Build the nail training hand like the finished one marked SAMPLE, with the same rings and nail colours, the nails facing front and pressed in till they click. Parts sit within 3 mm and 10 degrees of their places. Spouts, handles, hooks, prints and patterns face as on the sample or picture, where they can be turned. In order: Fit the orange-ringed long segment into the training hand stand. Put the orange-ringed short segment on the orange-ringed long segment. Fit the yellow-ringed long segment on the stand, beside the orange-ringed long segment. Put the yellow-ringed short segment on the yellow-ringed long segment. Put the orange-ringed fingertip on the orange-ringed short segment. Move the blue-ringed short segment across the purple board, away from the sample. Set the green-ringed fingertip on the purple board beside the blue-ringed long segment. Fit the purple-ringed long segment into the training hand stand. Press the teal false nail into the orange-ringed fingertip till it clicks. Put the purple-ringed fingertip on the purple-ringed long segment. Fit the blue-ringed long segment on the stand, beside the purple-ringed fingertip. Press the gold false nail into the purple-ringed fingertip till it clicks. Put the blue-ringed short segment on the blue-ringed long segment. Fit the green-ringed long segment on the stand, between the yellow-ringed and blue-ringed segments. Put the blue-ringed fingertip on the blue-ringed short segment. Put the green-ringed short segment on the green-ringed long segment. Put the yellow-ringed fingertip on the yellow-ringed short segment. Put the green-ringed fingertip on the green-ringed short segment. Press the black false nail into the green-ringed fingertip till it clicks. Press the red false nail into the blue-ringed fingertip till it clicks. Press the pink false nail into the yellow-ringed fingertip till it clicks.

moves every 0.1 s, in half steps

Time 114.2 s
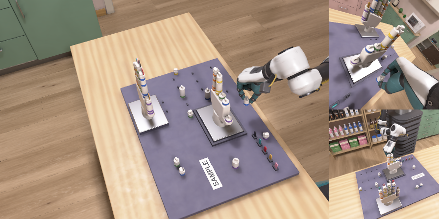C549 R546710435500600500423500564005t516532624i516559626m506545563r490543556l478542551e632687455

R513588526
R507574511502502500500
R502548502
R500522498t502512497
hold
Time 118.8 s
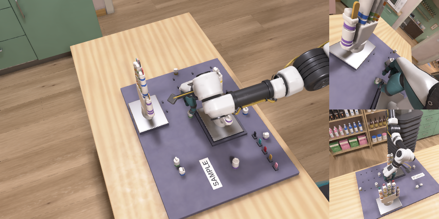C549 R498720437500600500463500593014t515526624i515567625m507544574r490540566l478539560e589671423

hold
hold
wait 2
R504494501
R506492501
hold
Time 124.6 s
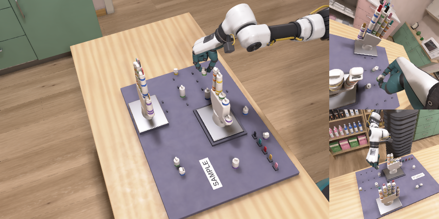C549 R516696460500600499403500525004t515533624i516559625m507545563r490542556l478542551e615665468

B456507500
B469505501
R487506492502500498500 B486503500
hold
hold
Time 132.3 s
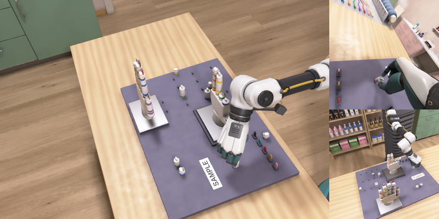C549 R531721384500600500461500408007t515531625i515562625m507543574r490540566l479539559e616663422

hold
Rt500506500i501496500
hold
Rt500506500i501496500
Rt500505499i500496500
Rt500505500
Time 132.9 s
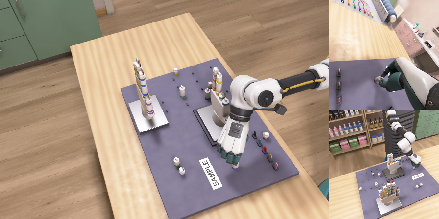C549 R531721384500600500461500408000t515537625i516558625m507543574r490540566l479539559e616663422

Rt500505500i500496500
Rt500503499i500496499
Rt501512495i502487495m500500498r500500498l500500498
Rt502520490i504478490m500500497r500500497
Rt503524489i505476488m500500497l501500497
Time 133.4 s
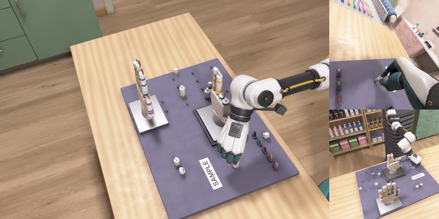C549 R531721384500600500461500408000t515540624i516556626m507543572r490540564l479539558e616663422

R502484500m500500497r500500497
R504460501500502500500m500500497r500500497l501501498
R503440505500510500500m500500497l500500498
R503436510498524500500m500500497r500500497l500500498
R502440516498534502500
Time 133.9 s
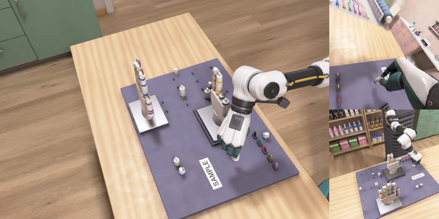C549 R531712385500600499453499412000t515540624i516556625m507544568r490540560l479540555e618666425

R501448522498538502500m500500497r500501497l500501498
R500454528498538500500
R500458532496538499500m500500497l500501498
R499462536498538502500m500501498r499501499
R501466538498538502500
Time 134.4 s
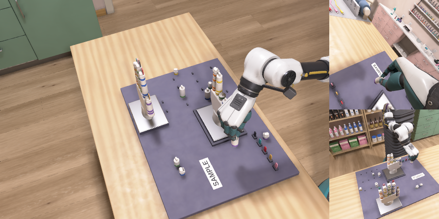C549 R530700393498600497426497432000t515540624i516556625m507544564r490541557l479541552e622672431

R500470540498538502500
R498472542498538502500m500501499r500501499l500501499
R498474542498538502500
R500474542498538502500
R500476544500536502500
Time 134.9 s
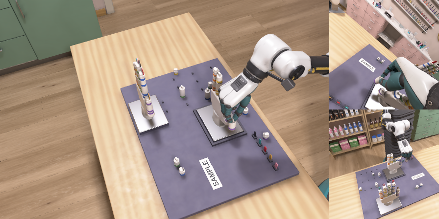C549 R529694404496600496408494461000t515540624i516556625m507546563r490542556l478542551e625675436

R498478542500534502500
R499488538500528502500
R501496535500518502500
R501502524500508500500
hold
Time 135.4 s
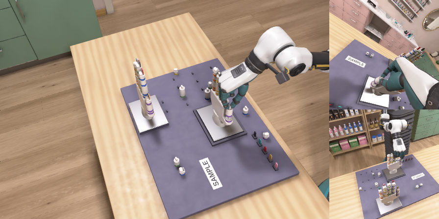C549 R528692414494600496402493481000t515540624i516556625m507546563r490542556l478542551e627675441

hold
R504496499
hold
hold
R504496499501498496500
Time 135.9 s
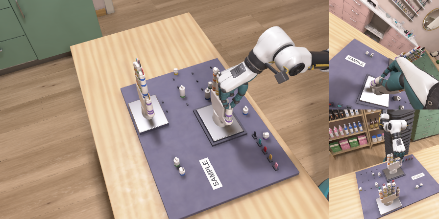C549 R528693414494600496402494481000t515540624i516556625m507546563r490542556l478542551e627675441

R504498499501496494500
R502498498501496496500
R502502498500498498500
R502504498
R504506499
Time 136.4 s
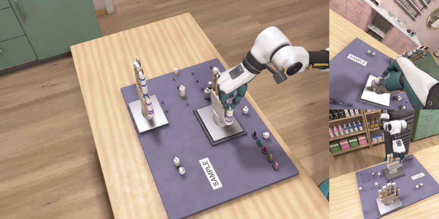C549 R528694414497600496402497479000t515540624i516556625m507546563r490542556l478542551e626674441

R504506499
R504506499
R506510499
R506514499
R506516501500502498500
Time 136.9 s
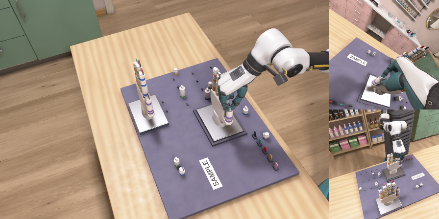C549 R529695414496600496402495479000t514540624i516556625m507546563r490542556l478542551e626675441

R504520501
R504522499
R506524499
R506526499
R506528499
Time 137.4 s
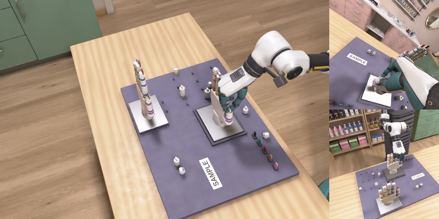C549 R529697414496600496402495480000t514540624i516556625m507546563r490542556l478542551e627676441

R506530499
R506534499
R504538499
R504544499
R504548499
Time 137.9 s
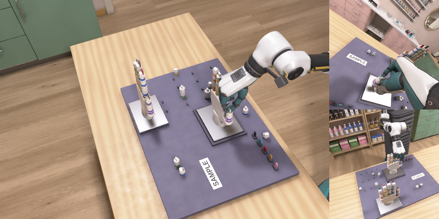C549 R529697414494600496402493480000t514541623i516557626m507546563r490542556l478542551e627676441

R496500497500500498500
R496500497500500498500
R494502497
hold
hold
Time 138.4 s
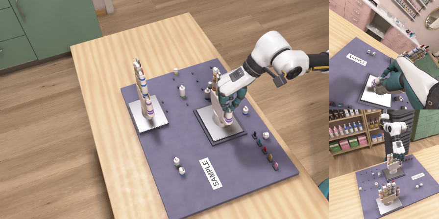C549 R528696414495600496402494480000t515540624i516556625m507546563r490542556l478542551e627676441

hold
R500498498
hold
hold
hold
R502496498
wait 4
Rt503520491i504479490m500499501l500500501
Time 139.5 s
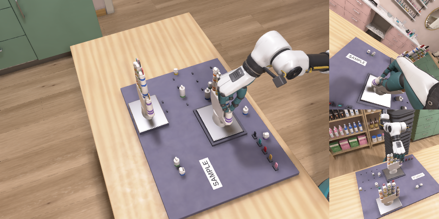C549 R528696414495600496402494480000t515540624i516556625m507546563r490542556l478542551e627676441

Rt502509496i502490496m500500503r500498502
Rt501496499i500502499m500497507r500499505l501498504
Rt500491500i499507500m499499510r500498509l501497507
Rt500491501i499508500
Rt500492502i499506501r500500504
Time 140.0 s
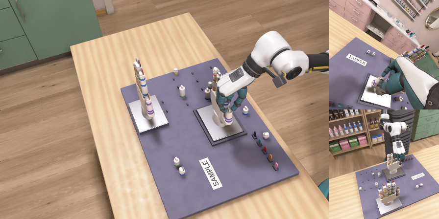C549 R528696414495600496402494480007t515532624i516562625m506544573r490540565l479539558e627676441

R504486499t500498501i499502501m500500502r500500502l500500502
R504464499
R509454495t500502500i500499500
R521460491502498500500
R536490487502496500500
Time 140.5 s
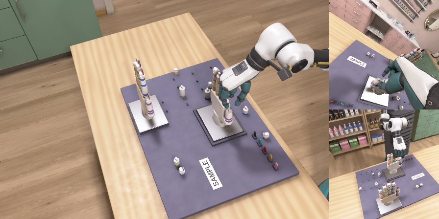C549 R530689412495600497402494479007t515531625i515563626m506543574r490540566l478539559e626675441

R549526481502492498500
R560560476503490496500
R562578476502490498500
R562588476502490498500
R562592476502488498500
